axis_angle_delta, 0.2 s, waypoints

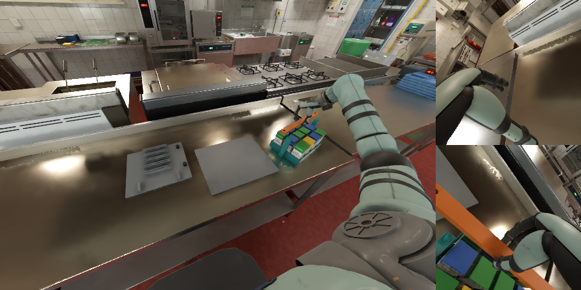R 472 -598 185, -9 -2 -100, 98 18 -9, 19, tips 11 23 106, 18 54 105, 3 55 103. L 420 502 336, 0 0 -100, -77 -64 0, 81, tips 13 10 103, 18 -89 104, 3 -90 105. Base. Head -22 41. Camera 109 -32 567, 65 -28 -71, -37 -93 3

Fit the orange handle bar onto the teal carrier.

right position: -0.1 -2.8 -0.2; rotation: -0.87 0.38 0.33 0.7; gripper: 0.4; thumb: 0.1 1.5 -0.3; index: 0.0 -0.6 -0.2; middle: 0.1 -0.7 -0.3
left position: 0.0 0.0 0.0; rotation: -0.95 0.24 0.19 0.1
head: 0.2 0.0
